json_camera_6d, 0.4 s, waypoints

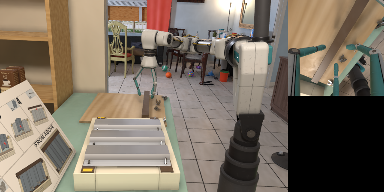R 21 -10 1275, -4 95 32, 100 5 -2, 70, tips 0 -42 199, 36 21 200, -35 21 200. Base. Camera 483, 4 -95 -32
{"arm": {"position": [0.021, -0.010, 1.275], "rotation": [0.038, -0.319, 0.947, 0.999, 0.046, -0.024], "gripper": 0.070, "thumb": [0.000, -0.042, 0.199], "index": [0.036, 0.021, 0.200], "middle": [-0.035, 0.021, 0.200]}, "base": [0.000, 0.000, 0.000]}

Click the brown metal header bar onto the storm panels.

{"arm": {"position": [0.020, 0.008, 1.281], "rotation": [0.038, -0.318, 0.947, 0.999, 0.046, -0.024], "gripper": 0.063, "thumb": [0.000, -0.039, 0.199], "index": [0.034, 0.019, 0.200], "middle": [-0.034, 0.019, 0.200]}, "base": [0.000, 0.000, 0.000]}
